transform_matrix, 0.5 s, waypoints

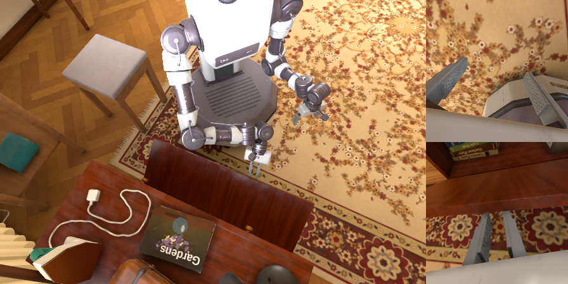R 519 -90 270, 62 -46 -64, -59 -81 0, 21. L 329 284 239, 0 0 -100, 0 -100 0, 104. Camera 760 -257 1365, -40 5 -91, 35 93 -10
right matrix: 0.513 -0.592 0.622 0.519 -0.377 -0.806 -0.456 -0.090 0.771 0.000 -0.637 0.270; gripper: 0.021
left matrix: 1.000 -0.001 -0.002 0.329 -0.001 -1.000 0.000 0.284 -0.002 0.000 -1.000 0.239; gripper: 0.104

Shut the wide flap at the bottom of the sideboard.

right matrix: 0.445 -0.555 0.703 0.585 -0.292 -0.832 -0.472 -0.163 0.847 0.005 -0.532 0.355; gripper: 0.022
left matrix: 1.000 0.000 -0.001 0.329 0.000 -1.000 0.001 0.284 -0.001 -0.001 -1.000 0.239
